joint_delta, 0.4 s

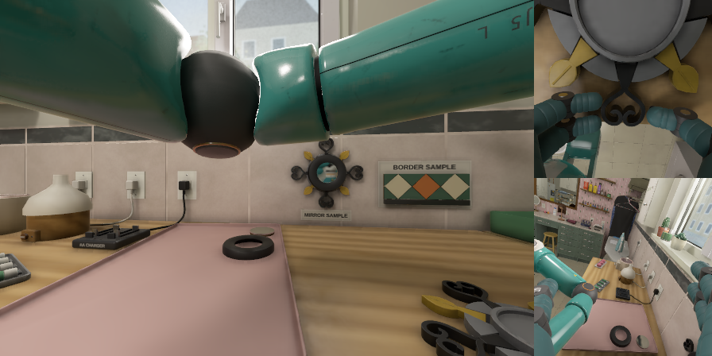R joints 84 62 17 94 130 -85 56, 427 -204 1333, 5 100 -7, 95 -2 32, 126, tips 0 -75 146, 12 74 147, -12 74 147. L joints 113 -1 -70 87 -97 95 21, 283 -213 861, -2 -1 -100, 2 -100 1, 39, tips 0 30 130, 12 -26 131, -12 -27 131. Torso joints 402. Base. Head 6 0. Camera 188 10 1002, 99 11 0, 11 -99 0

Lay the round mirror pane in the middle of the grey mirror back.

R501500499500500500500500 L522522529519519518492541t500521516i500479514m500481514 B500500500
